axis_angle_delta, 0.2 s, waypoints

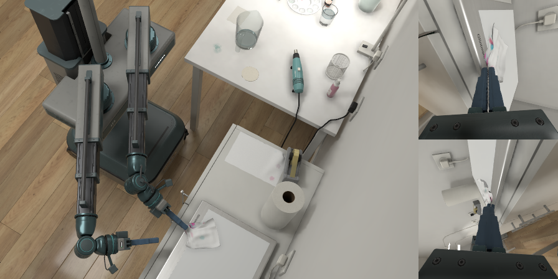R 567 -541 876, 72 61 -33, -43 2 -90, 0. L 624 -439 838, 87 -8 -49, 48 -14 87, 2. Camera 811 -786 2423, -16 40 -90, 87 49 6

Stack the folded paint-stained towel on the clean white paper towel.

right position: 0.0 0.0 0.0; gripper: 0.0
left position: 0.2 0.0 0.9; rotation: -0.24 -0.95 0.19 2.6; gripper: 0.0
